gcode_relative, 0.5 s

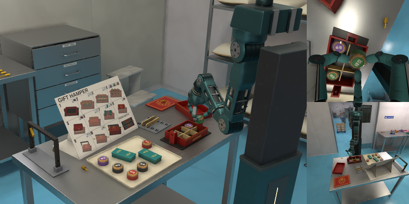R 415 -81 102, -4 -18 -98, -100 -8 6, 43, tips 0 -30 136, 26 15 136, -25 14 136. Base. Camera -916 1076 936, 77 -50 -40, -53 -84 4

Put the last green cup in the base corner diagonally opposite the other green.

G91 G1 X-1.0 Y-0.1 Z-30.0 A0.0 B0.0 C0.0 S28.1
